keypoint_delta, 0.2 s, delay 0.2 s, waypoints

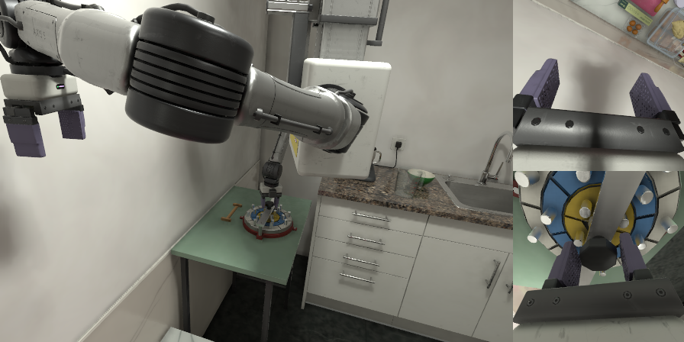R 99 644 1230, -1 100 0, 98 1 18, 52. L -327 145 466, 0 100 0, -3 0 -100, 94. Base. Camera 1572, 2 36 93, 100 -6 0

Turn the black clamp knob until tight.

R499500500550501490452500511 L501499500 B499500500
